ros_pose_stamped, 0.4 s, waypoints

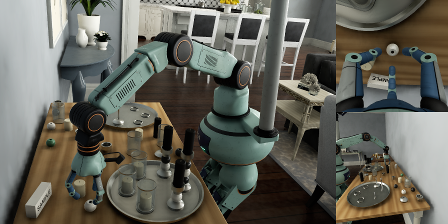R 542 347 59, 0 -1 -100, 47 88 -1, 53, tips 0 -35 147, 30 17 147, -30 18 146. Base. Camera 521 1090 650, -24 -89 -39, -97 22 9
pose: {position: {x: 0.5415, y: 0.3468, z: 0.0593}, orientation: {x: -0.243, y: -0.970, z: 0.003, w: 0.000}}
gripper: {position: 0.0533}
thumb: {thumb_x: 0.0000, thumb_y: -0.0346, thumb_z: 0.1467}
index: {index_x: 0.0301, index_y: 0.0175, index_z: 0.1468}
middle: {middle_x: -0.0298, middle_y: 0.0175, middle_z: 0.1464}
base: {forward: 0.0000, left: 0.0000, turn_left: 0.000}

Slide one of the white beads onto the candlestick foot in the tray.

pose: {position: {x: 0.5377, y: 0.3490, z: 0.0314}, orientation: {x: -0.243, y: -0.970, z: 0.003, w: 0.000}}
gripper: {position: 0.0522}
thumb: {thumb_x: 0.0000, thumb_y: -0.0317, thumb_z: 0.1467}
index: {index_x: 0.0272, index_y: 0.0161, index_z: 0.1469}
middle: {middle_x: -0.0274, middle_y: 0.0161, middle_z: 0.1464}
base: {forward: -0.0002, left: -0.0001, turn_left: 0.000}
